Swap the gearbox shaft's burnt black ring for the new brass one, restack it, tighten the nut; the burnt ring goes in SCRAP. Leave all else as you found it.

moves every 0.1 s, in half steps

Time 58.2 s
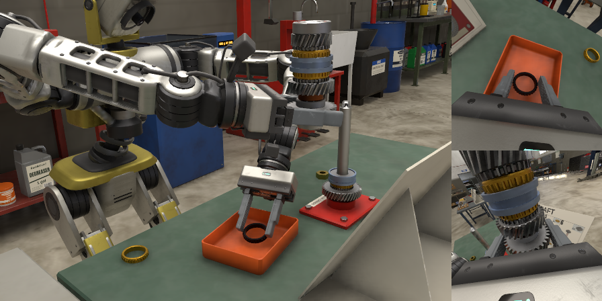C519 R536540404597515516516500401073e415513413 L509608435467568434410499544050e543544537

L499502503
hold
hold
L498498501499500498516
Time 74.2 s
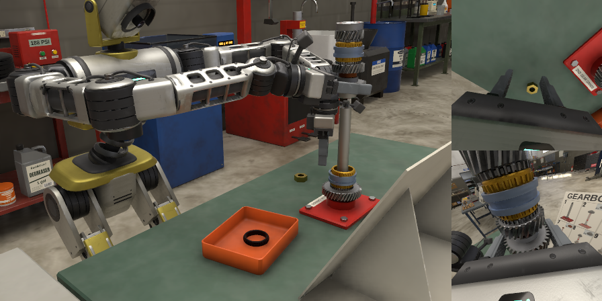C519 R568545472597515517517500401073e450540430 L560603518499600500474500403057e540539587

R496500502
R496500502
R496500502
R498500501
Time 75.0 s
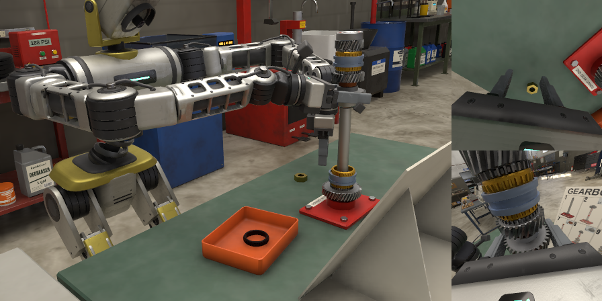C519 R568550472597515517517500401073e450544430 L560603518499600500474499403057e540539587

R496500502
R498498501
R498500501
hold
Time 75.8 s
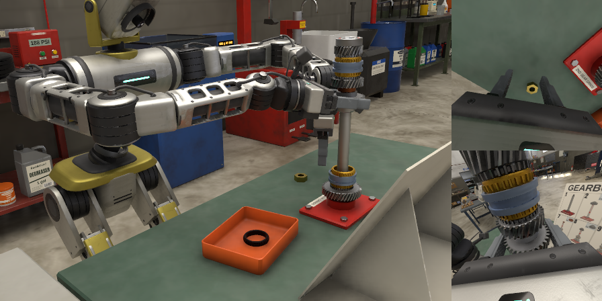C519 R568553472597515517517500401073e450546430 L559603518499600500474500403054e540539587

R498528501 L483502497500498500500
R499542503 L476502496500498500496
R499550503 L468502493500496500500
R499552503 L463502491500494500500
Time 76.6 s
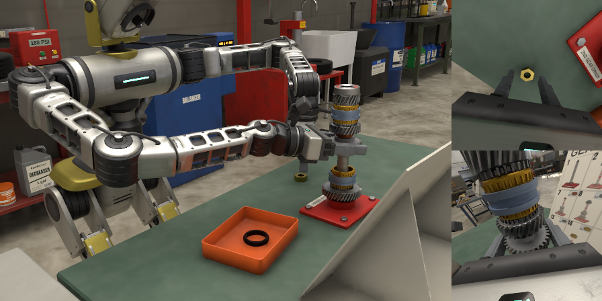C519 R568578472597515516517500401073e448566433 L546607514500600500481500402049e540540586

R499538503 L483524497500496500500
R499524503 L491524500500498500500
R499514503 L496522502
R497512504 L500520500
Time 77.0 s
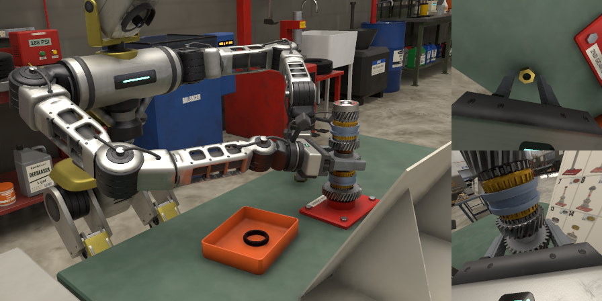C519 R568586472597515517517501401073e447573436 L544612514499600500483500402047e541541585

R499508503 L500514500e500494496
R499504503 L498508501e502496495
R499498503 L498502501
hold
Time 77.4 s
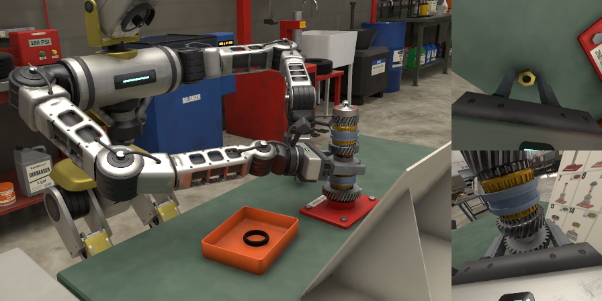C519 R568588472597515517517501401073e447575437 L544614514499600500483500402047e541541584

hold
L500498500
hold
hold
R498494501
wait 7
R498498501500500500527 L498498501500500500475
hold
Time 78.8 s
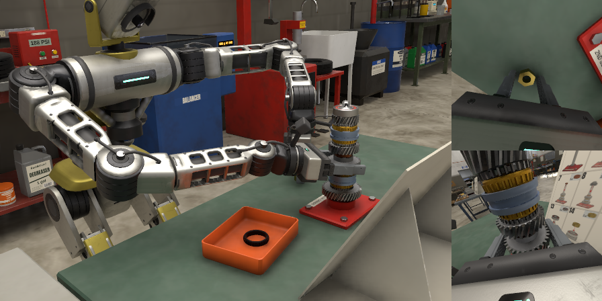C519 R568587472597515517517501401075e447575437 L544614514499600500483500402030e541541584

hold
hold
hold
R495504498 L500500500500500500490
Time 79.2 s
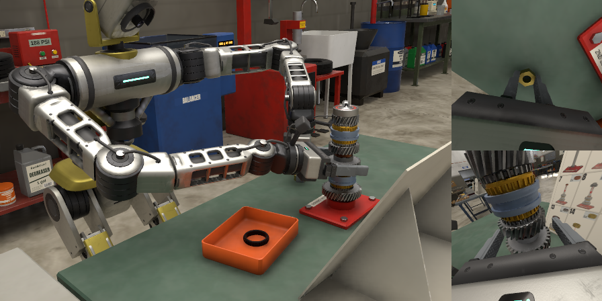C519 R568587472597515517517501401100e447574437 L544614514499600500483500402029e541541584

R490504498 L500498500
R485502496 L500488500
R478498495 L500476500500496500500
R469494495 L498466505498482501500
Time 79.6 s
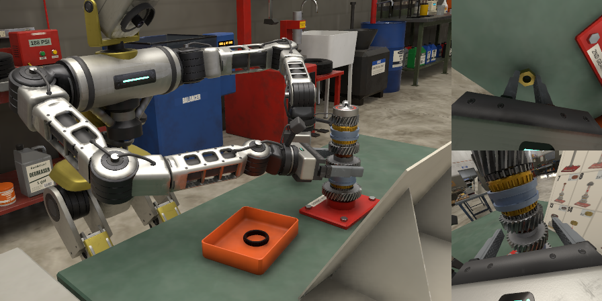C519 R564587472597515517517500401100e444575434 L544612514500600500484500401029e541541585

R462494494 L495454513498468501500
R457492494 L492434517500462500500
R454490491 L491418518500462500500
R453486489500502500500 L494410516498462501500
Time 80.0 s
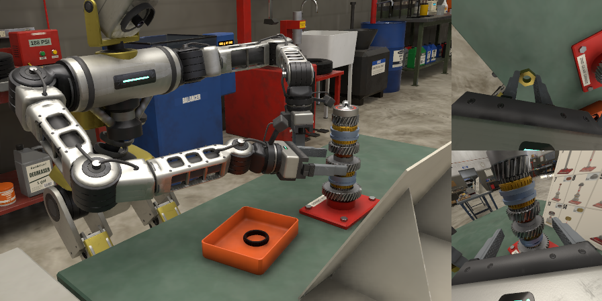C519 R555585470597515516517501401100e437576428 L543598518500600499511499401029e538538590

R455484488 L496406511499460503500
R457480485500502500500 L498404501499460503500
R458478482500504500500 L502404490499462503500e503468488
R460476481500504500500 L507408481499462503500
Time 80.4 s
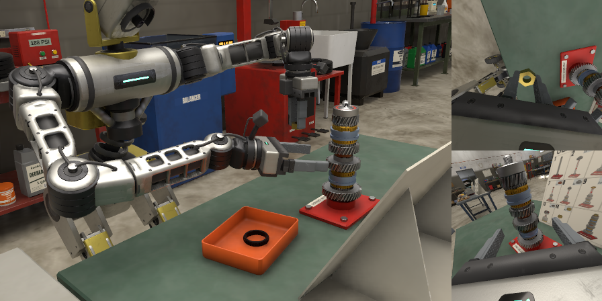C519 R545581467598515514514500401100e430574421 L543577518499600497540497408029e538533591

R464472479500504500500 L511414471500460500500
R467470478500506500500 L515422457501460502500
R467468478500506500500 L518428445501462502500
R467468476500506500500 L524438434500462500500
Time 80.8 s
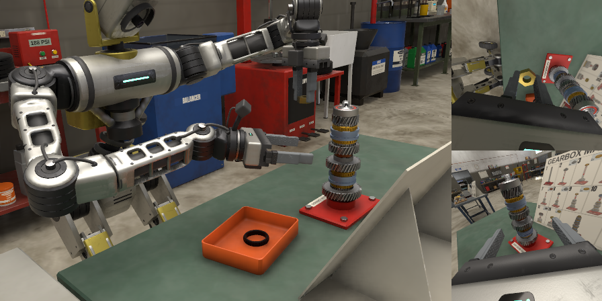C519 R537575462598515510510500401100e423571416 L546559509499600497566498425029e540525580

R468468475500506500500 L527446426502462499500
R471468476500506500500 L532458419503460501500
R471468476500506500500 L534470411503460501500
R474470477500506500500e476486487 L535482409502462499500e491470405
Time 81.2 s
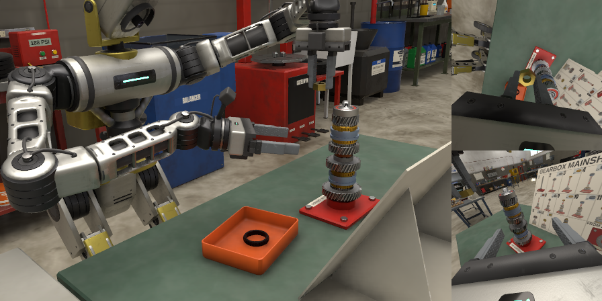C519 R530567457599515505505500400100e417566412 L553549491498600499585501448029e541517559

R477472480500506500500 L534490411501462497500e484476406
R482478484 L532500421501462497500e483488411
R486482489500502500500 L527508434502462499500e482498424
R491488491 L518510458500468500500e488500450
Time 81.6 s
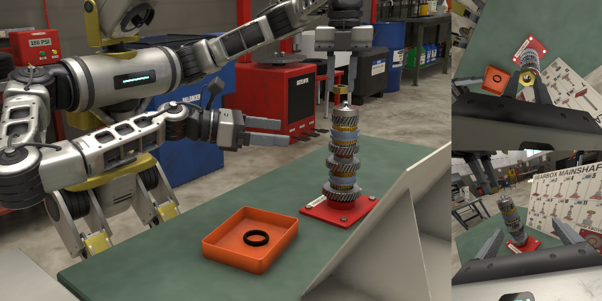C519 R526562453599515502502500400100e413563409 L559548474499600500597501475029e538514539

R494492496500502500500 L510510478499476498500
R497496499 L505506491499486498500
L502502499500496500500
hold
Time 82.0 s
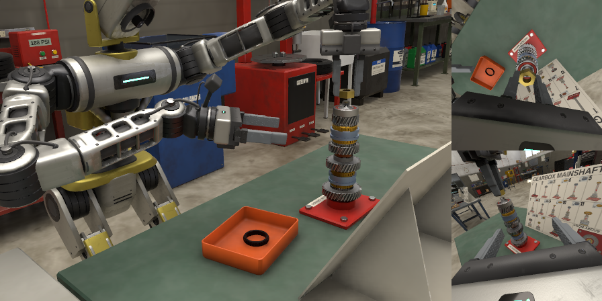C519 R525561452599515501501500400100e413563409 L560549471500600500599500486029e537514536

hold
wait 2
R500502500 L502502499
R501504497
R501504497
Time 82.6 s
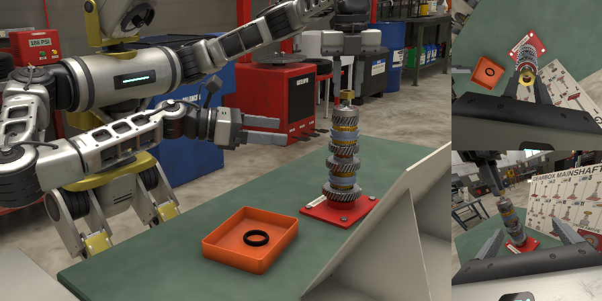C519 R525562452599515501501500400100e413563409 L561550471499600500599501486029e537514536

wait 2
L500500500
L500504500
L499508498
L500510500
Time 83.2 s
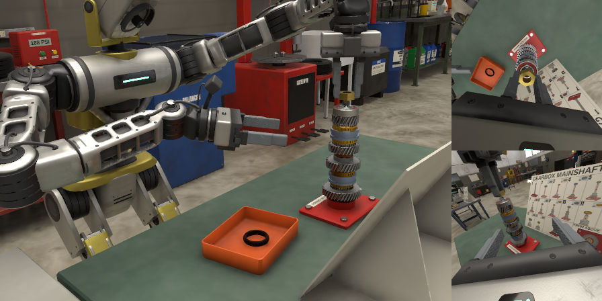C519 R525562452599515501501500400100e413563409 L560551471499600500599500486029e537514536

L500512500
L500510500
L500508500500508500500
L500504500500546500500
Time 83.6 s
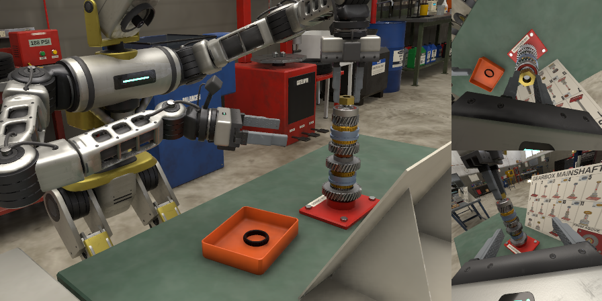C519 R525562452599515501501500400100e413563409 L560553471500600500599500484029e538515537

L500500500500588500500
L500500500500606500500
L500502500498608501500
L500502500497608499500
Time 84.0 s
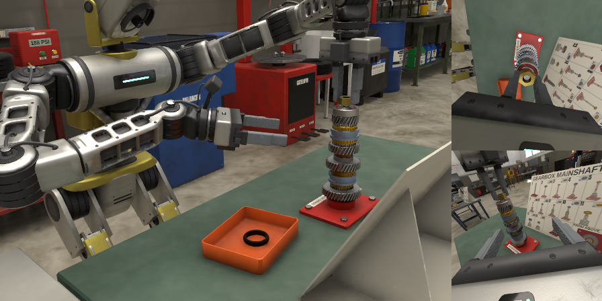C519 R525562452599515501501500400100e413563409 L560553471499600500562500422029e538517537

L500502500497610499500
L502502499498610501500
L502502499497610499500
L502502499497610499500
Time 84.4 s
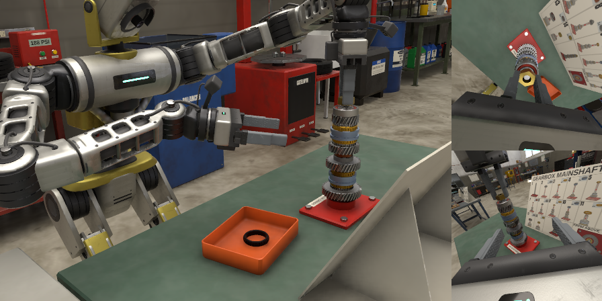C519 R525562452599515501501500400100e413563409 L560553471500600501483500401029e538518536

L502500499498610501500
L502500499498608501500
L502502499496608502500
L502502499496610502500
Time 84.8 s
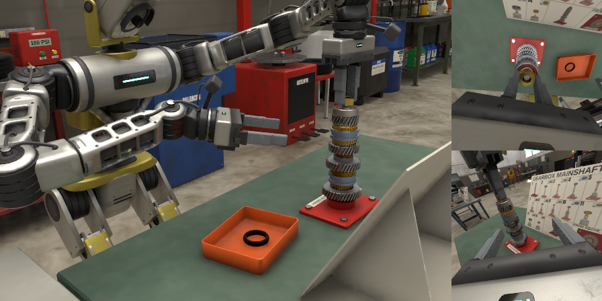C519 R525562452599515501501500400100e413563409 L560553471500600501416500446029e539520536

L501500497496610502500
L501500497496610502500e501498502
L501500497496610502500
L501500497496610502500
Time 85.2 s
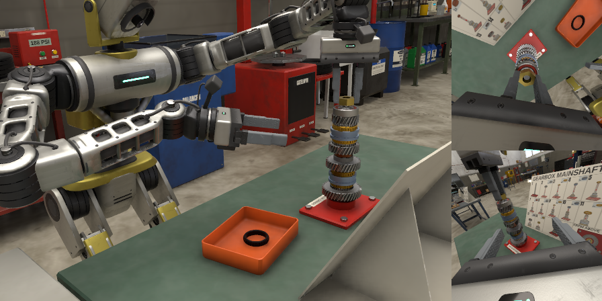C519 R525562452599515501501500400100e413563409 L560553471500600501404500527029e539520536

L501500497498610501500
L501500497498610501500
L501500497498608501500
L499500498498608501500e499492503
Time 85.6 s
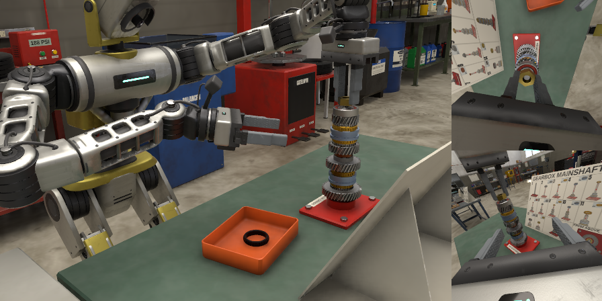C519 R525562452599515501501500400100e413563409 L561553471500600501455500589029e539521536

L499500498498610501500
L499500498499610503500
L499500498499610503500
L499500498498610501500
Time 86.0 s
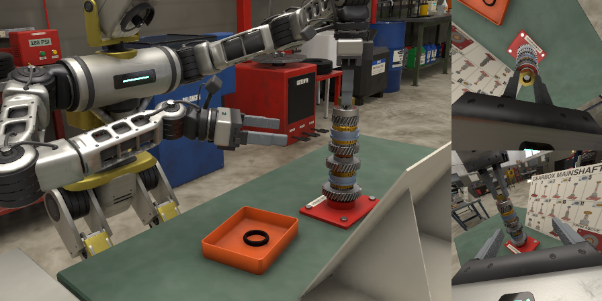C519 R525562452599515501501500400100e413563409 L561553471500600500536500593029e539521536

L499500498498602501500
L499500498499564503500
hold
L500500500
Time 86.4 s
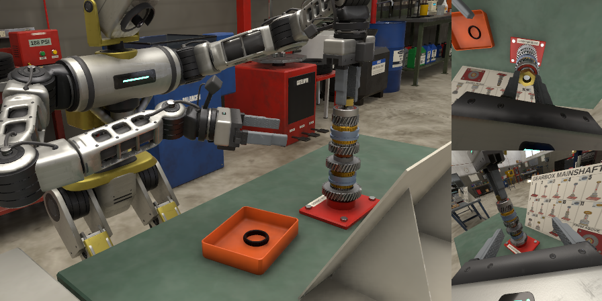C519 R525562452599515501501500400100e413563409 L561553471500600500576500565029e539521536

hold
L500502500498500501514
hold
hold
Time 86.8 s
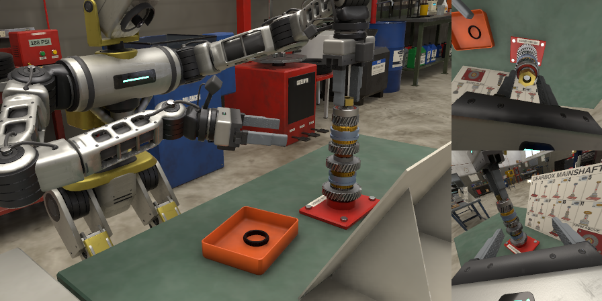C519 R525562452599515501501500400100e413563409 L561553471500600500576500565043e539521536

hold
L500500500501492502500
L500500500501456502500e496490502
L498500501500416500500
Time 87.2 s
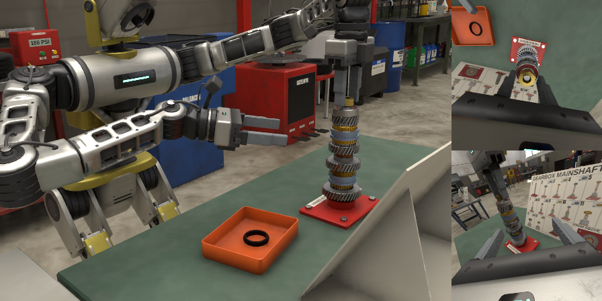C519 R525562452599515501501500400100e413563409 L561554471499600500566501575043e539521536

L498498501500398500500
L500500500501394502500
L502500499503394501500
L500500500502396499500
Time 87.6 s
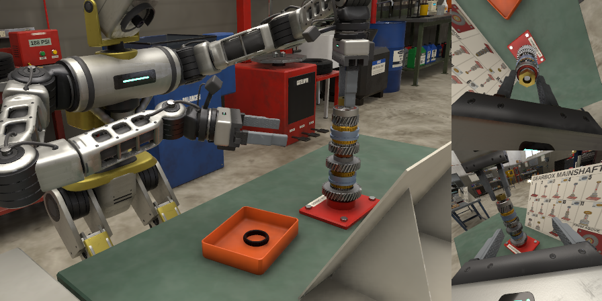C519 R525562452599515501501500400100e413563409 L561553471499600500492500600043e539520536

L500500500500396500500
L500500500500394500500
L500500500500394500500
L500500500500394500500
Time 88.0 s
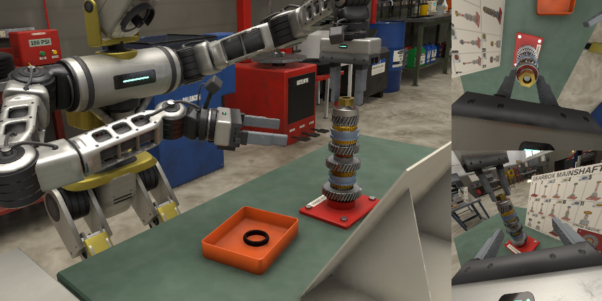C519 R525562452599515501501500400100e413563409 L560553471500600500423500564043e539519537

L500500500501394502500
L500500500501396502500
L500500500500396500500e497488504
L500500500500394500500
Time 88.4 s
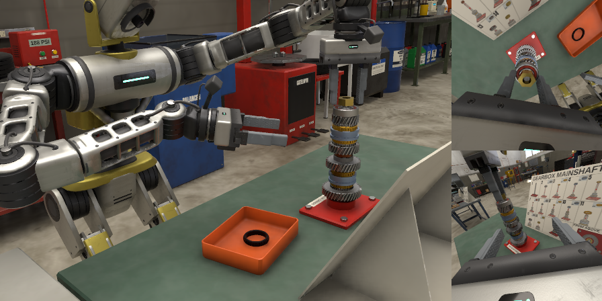C519 R525562452599515501501500400100e413563409 L560554471499600500401499489043e538518537

L500498500500394500500
L500500500501396502500
L500500500503396501500
L500500500502394499500
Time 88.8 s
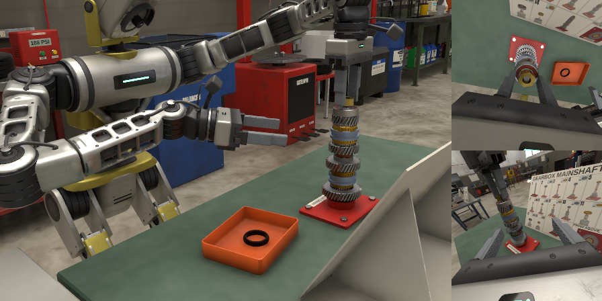C519 R525562452599515501501500400100e413563409 L561553471499600500439500421043e538516537

L500500500500394500500
L500500500500394500500
L500500500501394502500
L500500500501396502500
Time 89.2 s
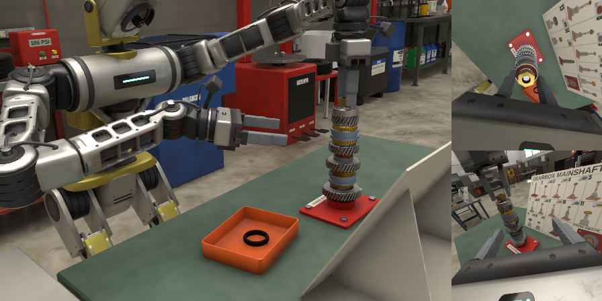C519 R525562452599515501501500400100e413563409 L560553471499600500516500401043e538515537

L500500500500396500500e496486500
L500500500502394499500
L500498500501394502500
L500500500501402502500
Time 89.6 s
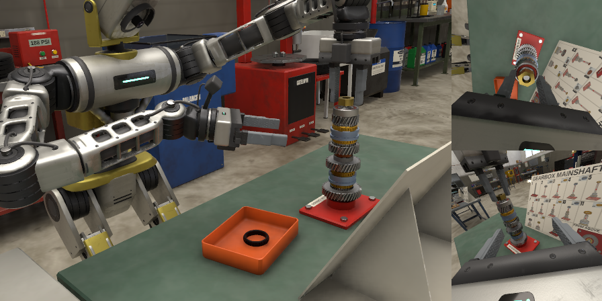C519 R525562452599515501501500400100e413563409 L560553471499600500582500443043e537513537

L500500500500440500500
L500500500500480500500
hold
hold
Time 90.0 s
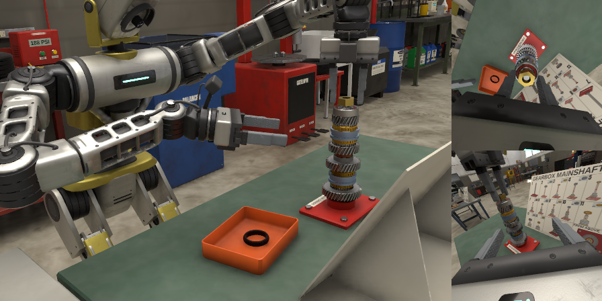C519 R525562452599515501501500400100e413563409 L561553471499600500594501467043e536513537

L500500500500500500479
hold
hold
hold
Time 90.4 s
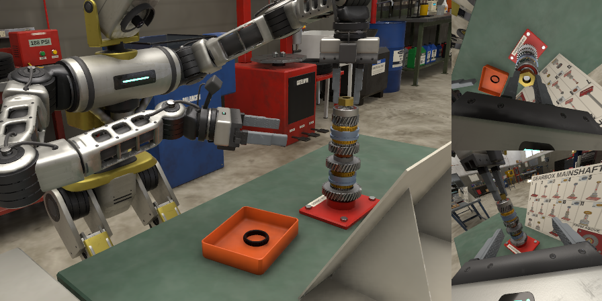C519 R525562452599515501501500400100e413563409 L560553471499600500594501467029e536513537

L500500500500508500500
L500500500500546500500
L500500500499586498490
L502500499499604498500
